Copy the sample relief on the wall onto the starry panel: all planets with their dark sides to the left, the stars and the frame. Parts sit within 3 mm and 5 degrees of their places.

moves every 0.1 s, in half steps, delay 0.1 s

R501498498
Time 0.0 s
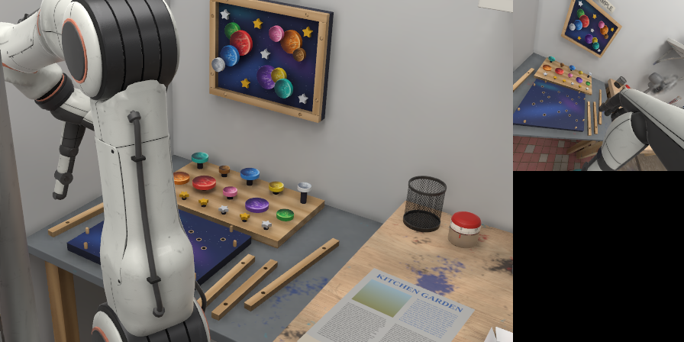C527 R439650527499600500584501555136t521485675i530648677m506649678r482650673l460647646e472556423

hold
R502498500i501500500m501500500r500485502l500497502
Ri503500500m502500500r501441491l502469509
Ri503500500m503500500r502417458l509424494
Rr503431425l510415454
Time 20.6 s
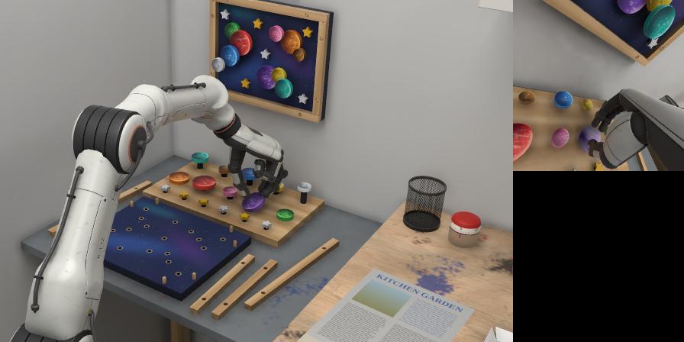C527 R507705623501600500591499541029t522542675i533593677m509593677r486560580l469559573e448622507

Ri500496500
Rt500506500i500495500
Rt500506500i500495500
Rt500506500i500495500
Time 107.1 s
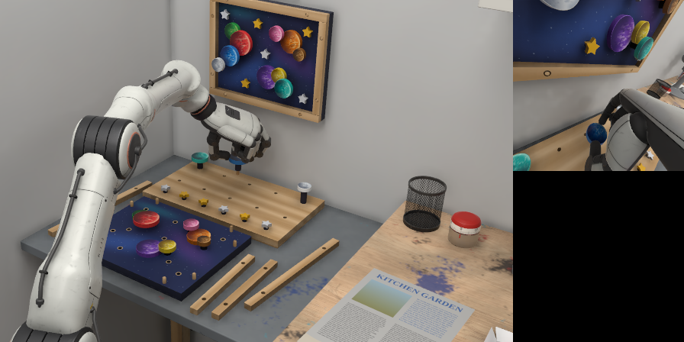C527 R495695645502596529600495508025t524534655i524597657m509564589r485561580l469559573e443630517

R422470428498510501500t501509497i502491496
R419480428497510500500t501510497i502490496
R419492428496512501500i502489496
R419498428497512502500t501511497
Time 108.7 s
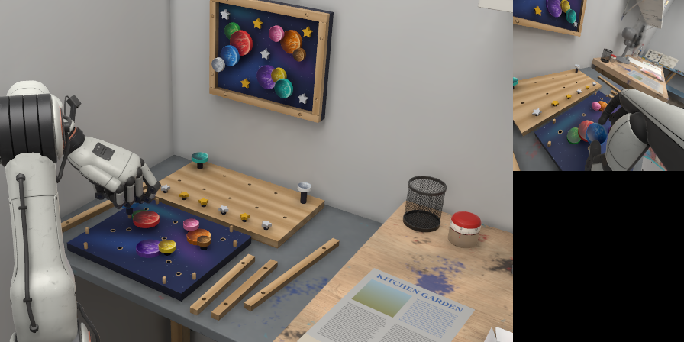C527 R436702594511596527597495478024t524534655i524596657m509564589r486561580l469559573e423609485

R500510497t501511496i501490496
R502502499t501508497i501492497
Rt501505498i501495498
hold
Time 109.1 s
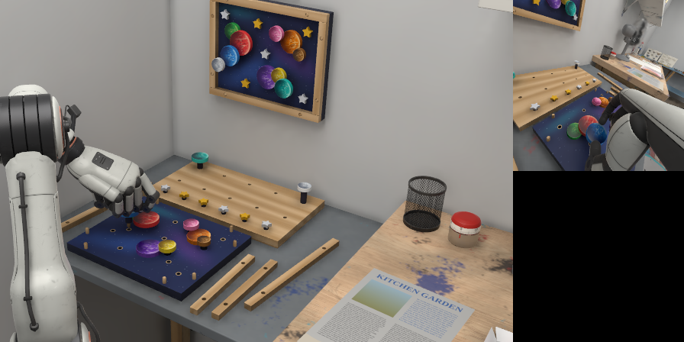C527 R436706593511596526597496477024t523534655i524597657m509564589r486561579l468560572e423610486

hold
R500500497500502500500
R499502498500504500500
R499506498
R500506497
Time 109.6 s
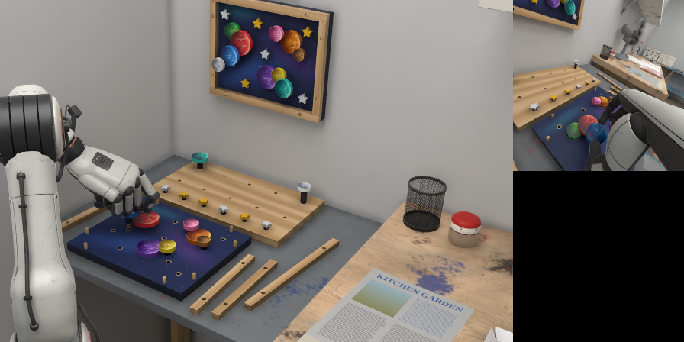C527 R436706593511596526597496475025t524534655i524597657m509564589r486561579l468560572e422610488

R500506497
hold
R502502499
R502502499
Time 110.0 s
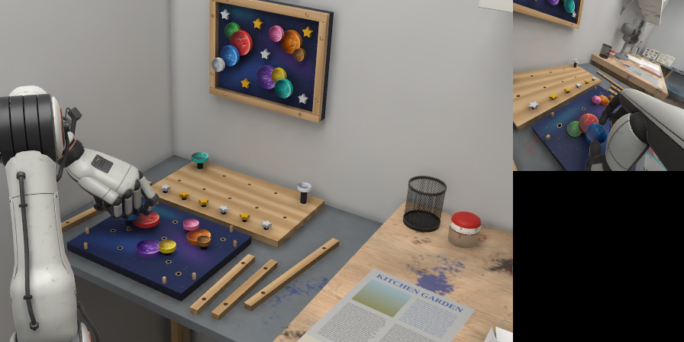C527 R435708593511596526597496475025t524534655i524597657m509564589r486561579l468560572e422611488

R500502497
R500502497
R500504497
R502506499
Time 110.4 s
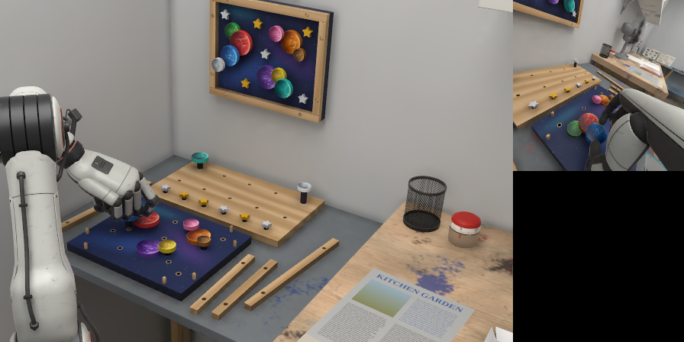C527 R436709593511596526597496475025t524534655i524597657m509564589r486561579l468560572e422611488

R502506499
R500506497
R500506497
R500506497
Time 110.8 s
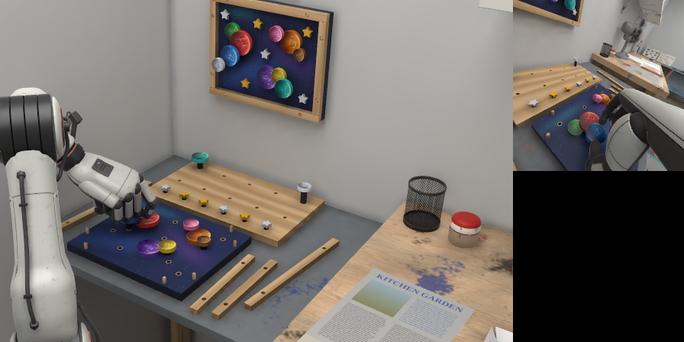C527 R436710593511596526597496475025t524534655i524597657m509564589r486561579l468560572e422611489

hold
hold
hold
Rt500502499i500497499
Rt499500500i500499500
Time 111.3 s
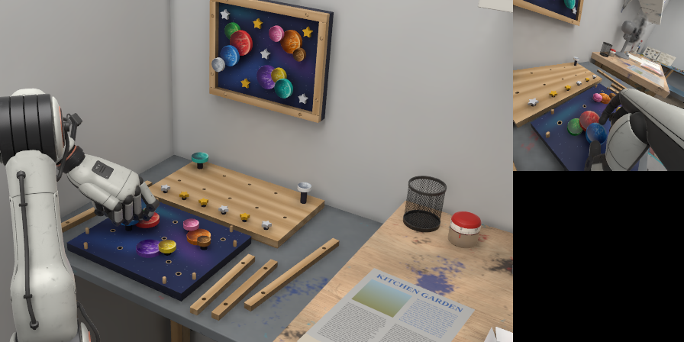C527 R436711593511596526597496475025t524534655i524597657m509564589r486561579l468560572e422611489

Rt500499500i500501500
Rt500498500i500502500
Rt500497500i500503500
R502500499t500497501i500504500
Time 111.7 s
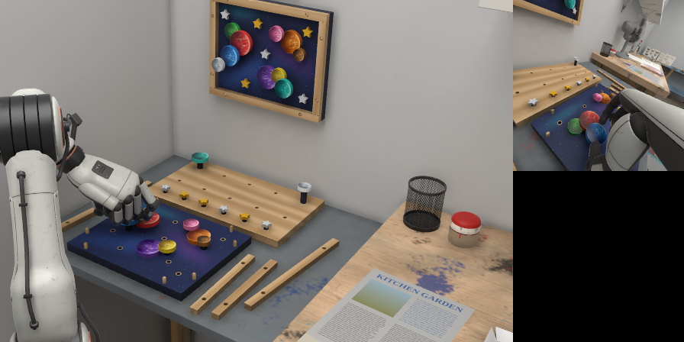C527 R436711593511596526597496475027t524533655i524598657m509564589r486561579l468560572e422611489

Rt499497503i499505503m500498507r500499502l500499502
Rm500497510r500497509l501496505
Rm500498511r500498506l501497508
Rm499500508r500499504l502496506
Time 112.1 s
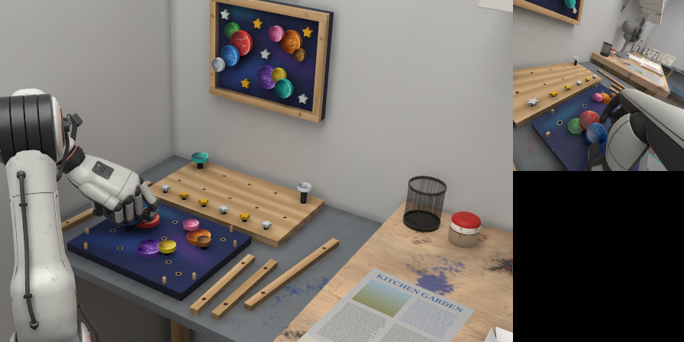C527 R436711593511596526597496475032t523529657i523603660m509561597r486558585l469557576e422611489

R500494497m499501506r500498505l501499507
R500488497
R505482511502498499500r500499504l501500502
R516482533r500500503l501500501
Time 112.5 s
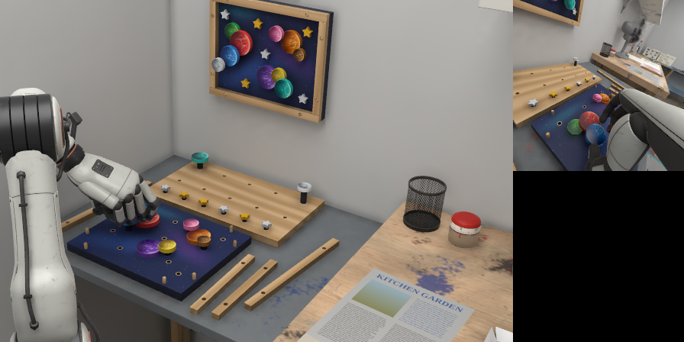C527 R436710593511596526597495475032t523529658i523603660m508562605r486556591l469555584e422611489

R526482557502494499500t500502500i500498500r500501502
R537482579502488499500t500506499i500495499m500500498r500501500l500501499
R544480592503484500500t500502500i500499500m500500501r500501501l500501500
R545484598506482501500t501504499i501496499m500500498r500500498l500501499
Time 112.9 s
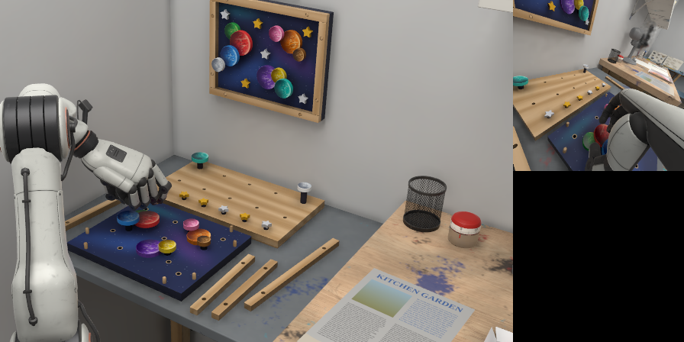C527 R442706607510596527598495481027t523533657i523600659m508562604r486557592l470556583e423613495

R547488599507478500500t501507498i501494498m501500495r500500496l501500496
R545492598509476499500t501508498i501492497m501500495l501501496
R545496598510474500500t500507497i501494495m500500495r500500496l501501496
R545496598510474500500t500493499i499507499m500500506r500500503l500500502
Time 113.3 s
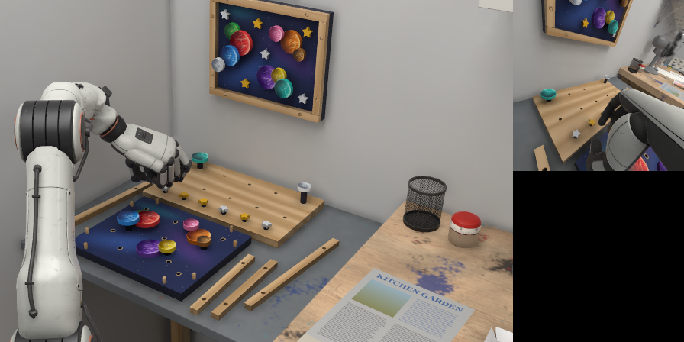C527 R452704632504595531600496500015t523541655i524593656m509562599r486557588l470557579e427621507

R547498597510474500500r500500503
R546498595510474500500m500500506
R542498590508476501500r500500503l500500502
R539498585508478501500l500500502
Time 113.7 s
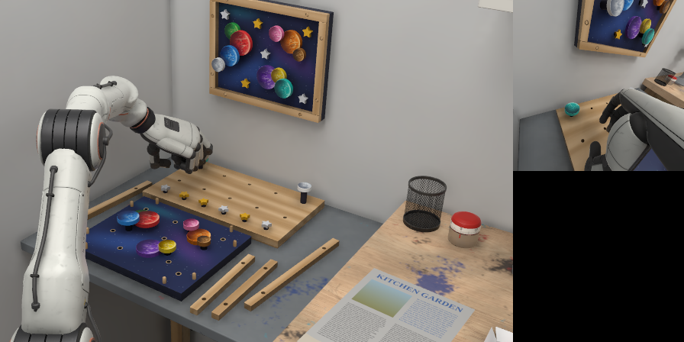C527 R461705651498594535599496516028t523533654i523601656m509562606r486557591l470556582e430627515

R536502575510482500500
R532504566508486501500l501499501
R526502553507490500500
R517502534506494501500
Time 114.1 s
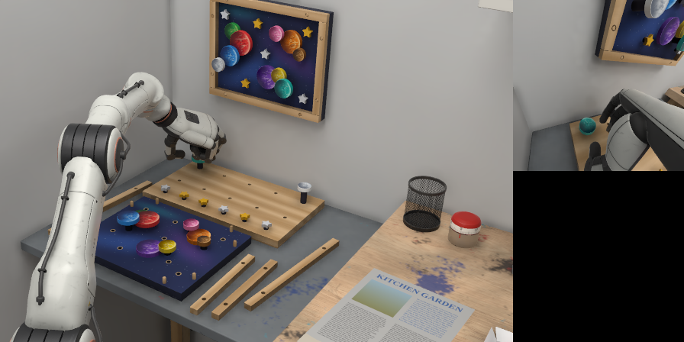C527 R468705667493593537596496528028t523532654i523601656m509562606r486557594l470556584e435638525

R507500517
R502498506504498499500
hold
hold
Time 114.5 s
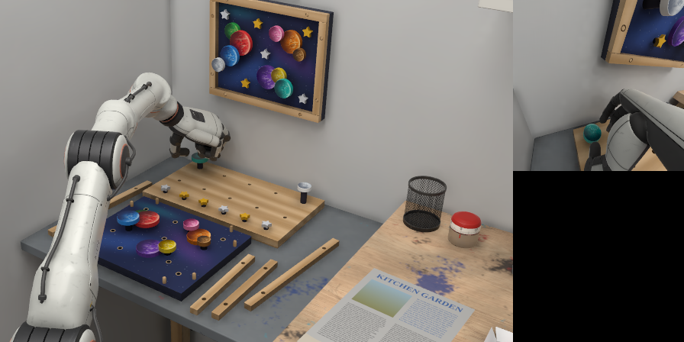C527 R469706671492592538595495531028t523532654i523601656m509562606r486557594l470555584e437642528

R500496497
hold
hold
R500496497
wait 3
R503500508500504500500
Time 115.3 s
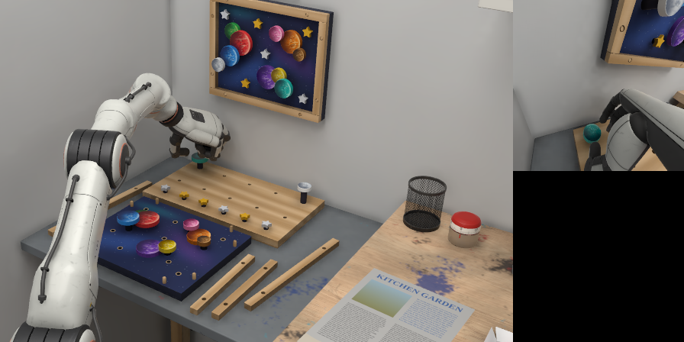C527 R469706671492592539595495531028t523532654i523601656m509562606r486557594l470555584e437642528

R506504515500508500500
R505512514
R504514509500502500500
R504512502
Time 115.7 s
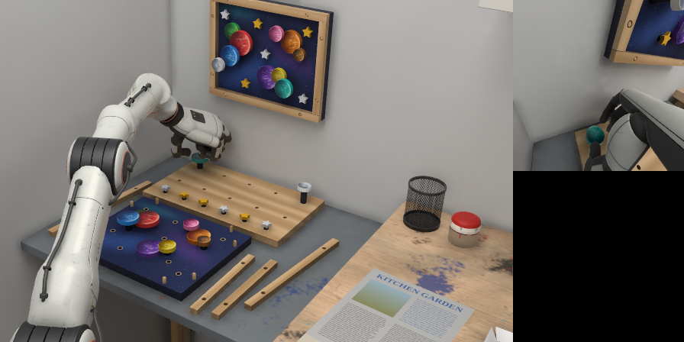C527 R470708674493592539596496527028t523532654i523601656m509562606r486557594l470555584e437647532

R502514499
R500506497
R500502497
hold
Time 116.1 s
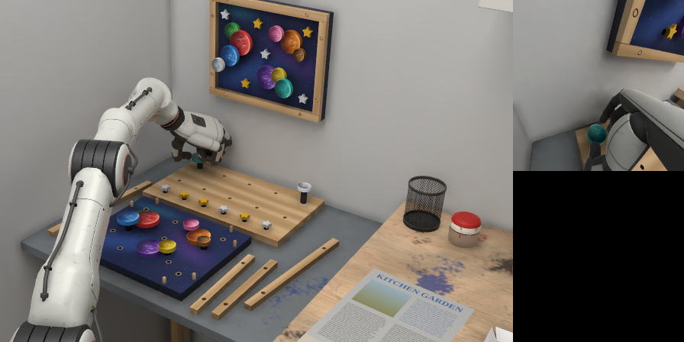C527 R470711674493592539596496527028t523532654i523601656m509562606r486557594l470555584e437649533

R500498497
Rt500505500i500497500
Rt501508500i501495500
R500498497i501495500
Rt500501500i500495500
Ri500498500
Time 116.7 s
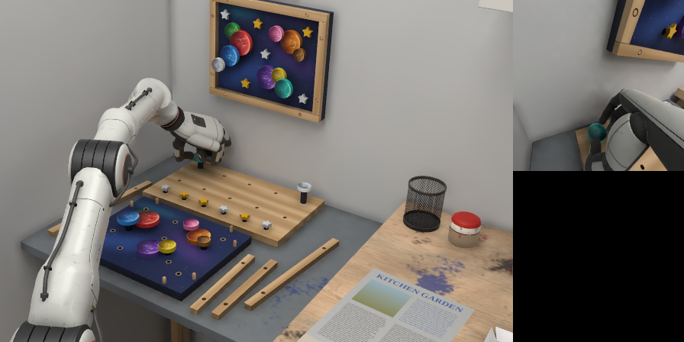C527 R470711674493592539596495527020t524538655i524597657m509562606r486557594l470555584e437649533

Rt500503498i501495498m500500497r499501497l500501498
Rt500508497i501493497m500499495r500500496l500500496
Rt501509497i501492496r500500496l501500496
Rt501510497i501490496m500500495r500500496l501501496
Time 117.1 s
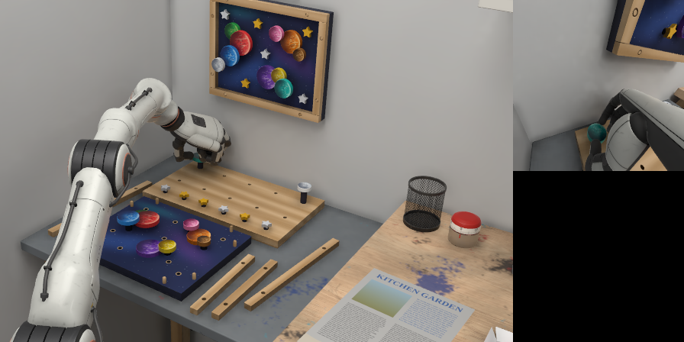C527 R470711674494592539596495527021t524537654i524596656m509562603r486557591l470556582e437649533

Rm500500495r500500496l501501496
Rr500501496
Rm500500496r500501496l500501497
Rm500500496r499501496l500501497
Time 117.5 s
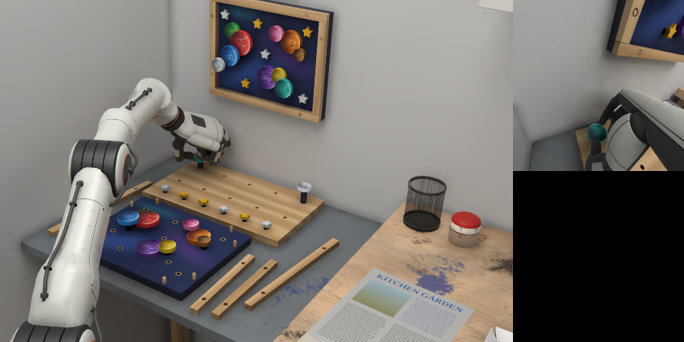C527 R470711674494592539596495527020t524537654i524596656m509561597r486557586l470557577e437649533

R500494497
R500488497m500501496r499501497l500501497
R500480497
R500474497
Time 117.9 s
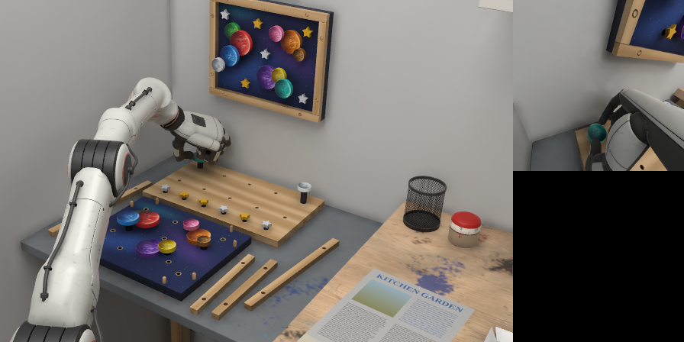C527 R470710674494592539596495527021t524537655i524596656m509562592r486558582l469558574e437649533

R500474497m500502498r500502498l500501499
R501474494
R499470481500502500500
R496460461500506500500
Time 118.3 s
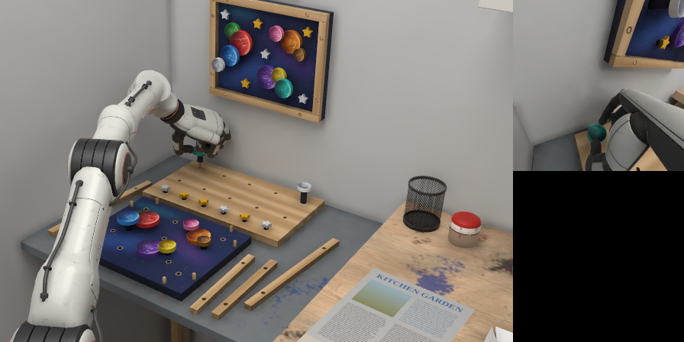C527 R470705674493592539596495527022t524537655i524596656m509564589r486560580l469559572e437648532

R493448436500510500500
R494442416500512500500
R493448404500516500500
R492460400498520501500
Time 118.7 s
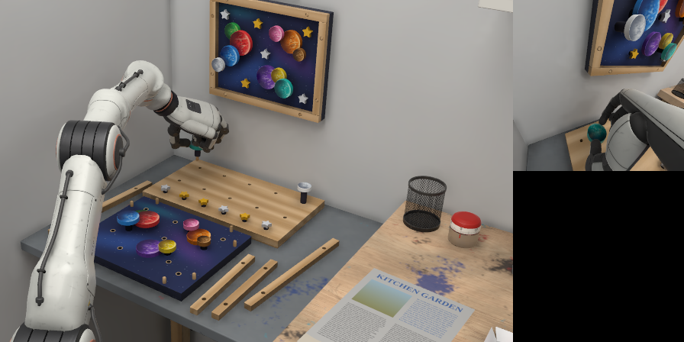C527 R469694659497591540598495519022t524537655i524596656m509564589r486560579l469560572e435629517

R492472395496524501500
R491482391496526501500
R489490392497526500500
R489496392497528500500
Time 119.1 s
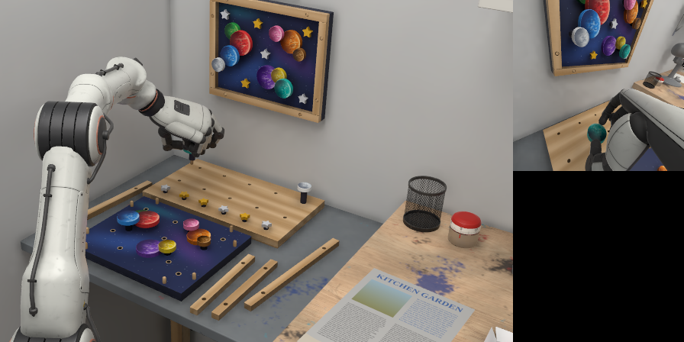C527 R468689640502591541600496504022t524537655i524596656m509564589r486560579l469560572e432619505

R489498392496528501500
R491500391496528501500
R491500391496528501500
R491500391496528501500
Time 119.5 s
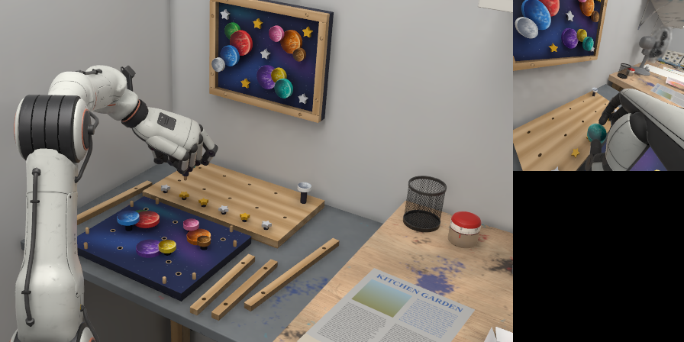C527 R466688617510591540599496484022t524537655i524596656m509564589r486560579l469560572e430611491

R492498393497528500500
R490500394497528500500
R492500393496530501500
R490502394496530501500
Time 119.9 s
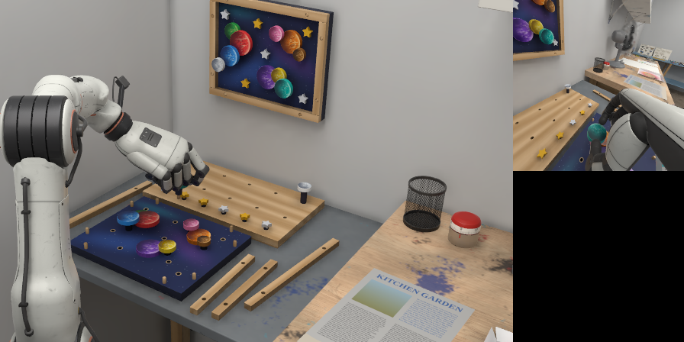C527 R464688594518591537594496465022t524537655i524596656m509564589r486560579l469560572e430607478

R491508398496528501500
R491520405496528501500
R495538420496528501500
R496552439497524500500
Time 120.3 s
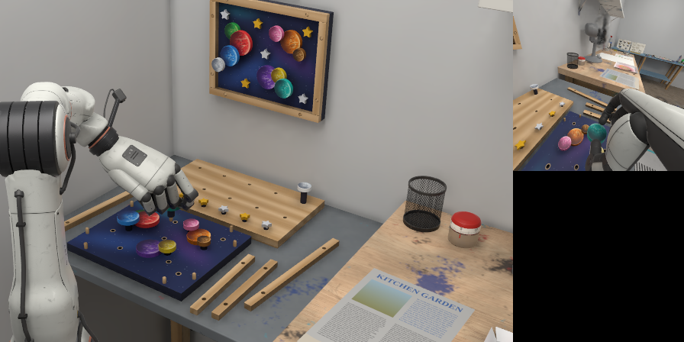C527 R462691572524591532585496447022t524537655i524596656m509564589r486560579l469560572e430605467

R496558461497518500500
R498556477498514501500
R500542490498510501500
R501526494498506501500
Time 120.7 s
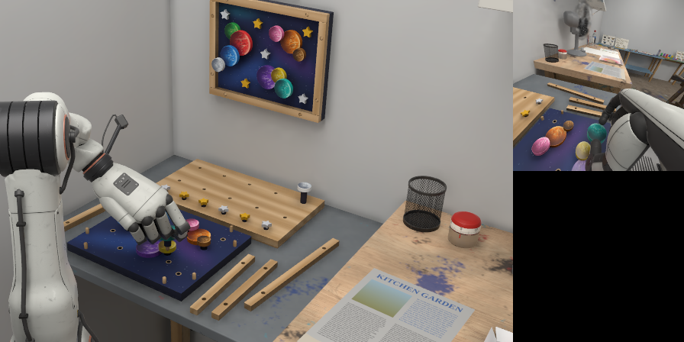C527 R462702563529591528576496435022t524537655i524596656m509564589r486560579l469560572e429605469

R500512497
hold
hold
hold
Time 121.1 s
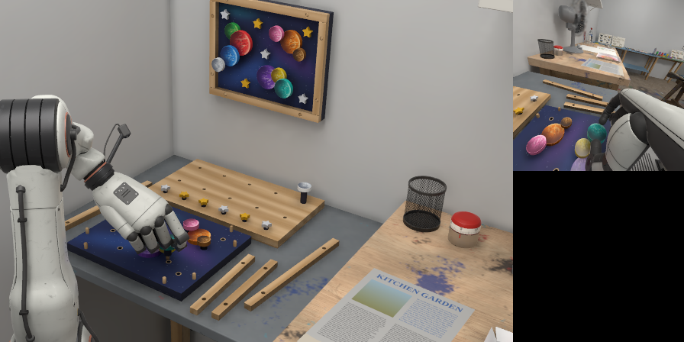C527 R462706562529592527574496433022t524537655i524596656m509564589r486560579l469560572e429606472

hold
hold
R502500499
hold
hold
R502500499
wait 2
R502500499499502498500
R500502500497504500500
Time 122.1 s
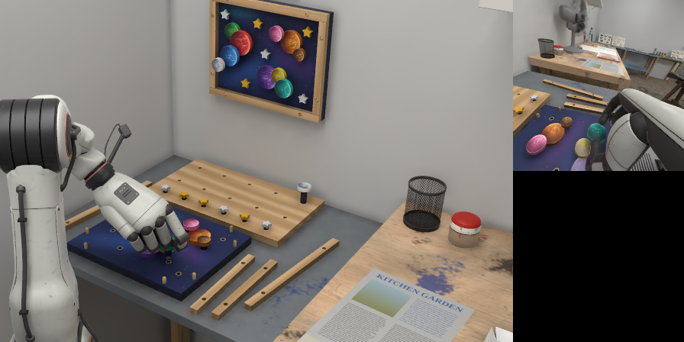C527 R462707562530592526574495433022t524537655i524596656m509564589r486560579l469560572e429606473

R500506500
R502506499500502500500
R500504497t502511497i501491497r500501500
R500502497
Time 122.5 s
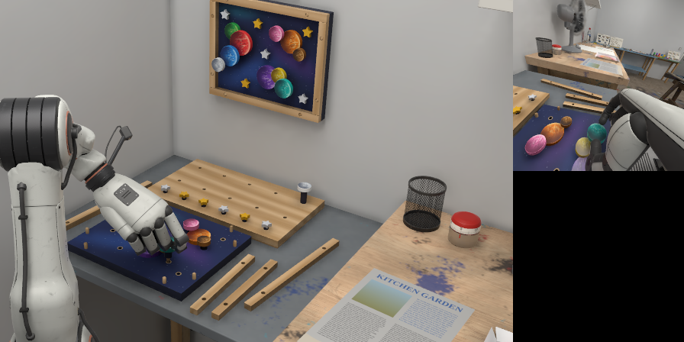C527 R462708562530592525573494432022t524537655i524596656m509564589r486560579l469560572e429606474

R500502497
R502502499
R502504499
R502504499
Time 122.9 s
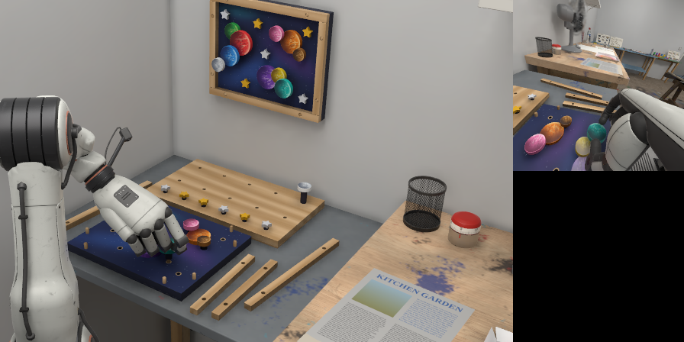C527 R462709562530592525573494432021t525538655i524597657m509564589r486561580l469560572e429606475

R500504497
R500506497
R502508499
R502508499
